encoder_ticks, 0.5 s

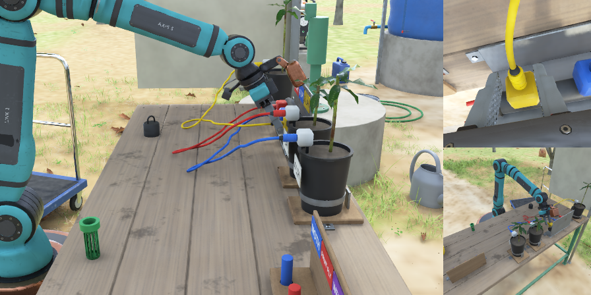R joints -6 5 106 -5 40 10, 793 65 82, 50 0 -87, 1 100 0, 36. Camera 613 -1231 495, 2 94 -35, 100 -2 -1
1979,2101,3253,1989,2500,2160,36

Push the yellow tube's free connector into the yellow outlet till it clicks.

1968,2011,3273,1989,2572,2165,60
